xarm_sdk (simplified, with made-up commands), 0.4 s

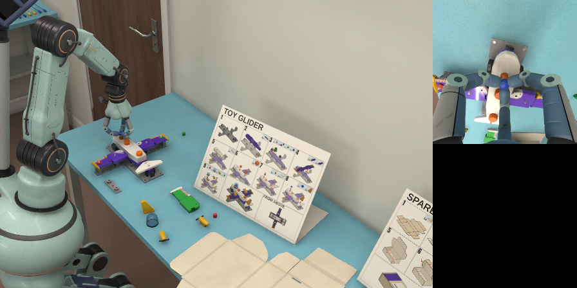R 297 115 73, 0 0 -100, 96 -29 0, 13, tips 0 -15 132, 12 6 132, -12 6 132. Base. Camera -535 -1522 1300, 50 65 -57, 79 -61 0
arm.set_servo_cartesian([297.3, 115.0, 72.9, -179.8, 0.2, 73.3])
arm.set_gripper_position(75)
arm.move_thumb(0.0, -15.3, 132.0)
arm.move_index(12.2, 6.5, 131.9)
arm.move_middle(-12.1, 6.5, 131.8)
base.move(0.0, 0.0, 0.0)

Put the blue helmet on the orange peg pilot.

arm.set_servo_cartesian([297.3, 115.0, 72.6, -179.8, 0.2, 73.3])
arm.set_gripper_position(126)
arm.move_thumb(0.0, -19.2, 131.8)
arm.move_index(16.1, 9.2, 132.0)
arm.move_middle(-16.0, 8.8, 131.9)
base.move(0.1, 0.0, 0.0)
